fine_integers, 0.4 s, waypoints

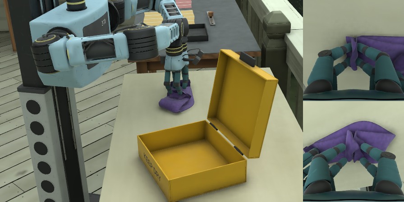R 349 120 850, 2 3 -100, -7 -100 -4, 31, tips 18 -24 131, 19 23 131, -19 23 131, -19 -23 131. L 328 237 815, 1 -4 -100, 37 -93 4, 1, tips 18 11 128, 19 -7 128, -19 -8 128, -19 9 128. Base. Camera 813 -1422 1572, -31 85 -43, 95 32 -6
34914,11995,85047,-31046,1072,-342,3081,1835,-2395,13112,1857,2305,13129,-1857,2289,13099,-1857,-2303,13107,32766,23672,81477,30434,5799,84,133,1846,1073,12842,1857,-679,12754,-1857,-836,12802,-1857,894,12829,0,0,0

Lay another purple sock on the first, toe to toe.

34148,5944,89760,-31128,1065,-231,4615,1838,-3216,13117,1857,3195,13124,-1857,3189,13106,-1857,-3201,13113,32785,23663,81230,30446,5802,78,0,1857,-608,11985,1857,1717,11273,-1857,1693,11279,-1857,-1708,11248,18,-17,-4
